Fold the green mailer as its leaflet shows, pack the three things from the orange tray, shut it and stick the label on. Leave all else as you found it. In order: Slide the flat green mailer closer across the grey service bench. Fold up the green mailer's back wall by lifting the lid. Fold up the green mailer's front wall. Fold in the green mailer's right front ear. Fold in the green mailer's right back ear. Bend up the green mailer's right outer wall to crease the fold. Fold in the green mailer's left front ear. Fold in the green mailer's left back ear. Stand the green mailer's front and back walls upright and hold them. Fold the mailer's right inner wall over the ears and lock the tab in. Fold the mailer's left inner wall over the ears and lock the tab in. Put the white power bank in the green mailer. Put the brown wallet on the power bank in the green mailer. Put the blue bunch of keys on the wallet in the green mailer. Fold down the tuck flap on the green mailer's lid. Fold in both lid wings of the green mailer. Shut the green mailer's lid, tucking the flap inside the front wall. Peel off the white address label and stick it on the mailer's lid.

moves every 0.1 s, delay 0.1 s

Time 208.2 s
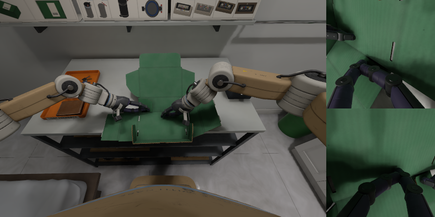C555 R508633328456589513410456496000t500525637i500532657e587559297 L474631334569571515431571485000t500473636i500467656e392570281 E500554

Rt500506494i500471495 L499498499t500495495
Ri500471496 L498495497i500514499
L495490494t500494495i500518498
L489485492500502500500t500493494i500514498
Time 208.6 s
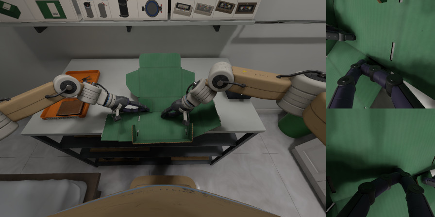C555 R508633328456589513410456496000t500525637i500532656e587559297 L473630333569571515431570485000t500475637i500467656e392570281 E500554

Ri500470495 L482482491500503499500t500494495i500514498
L477483494500504499500i500513499
Rt500507494i500471495 L474486498500504500500t500492493
Rt500508494i500470495 L472492502499504500500t500491491
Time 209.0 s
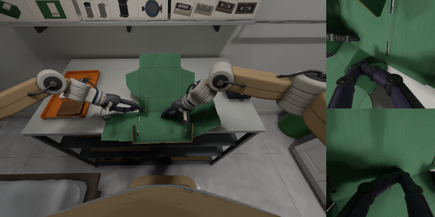C555 R508633328456589513410456496000t500525637i500532657e587559297 L465624330570570512431571489000t500474637i500467656e386566278 E500554

Rt500509493i500471495 L473497504500504500500t500493494
Rt500507495 L477498502504507500500
Rt500508493 L482498499508511500500t500494495
Rt500506494 L487498496512515499500t500493494
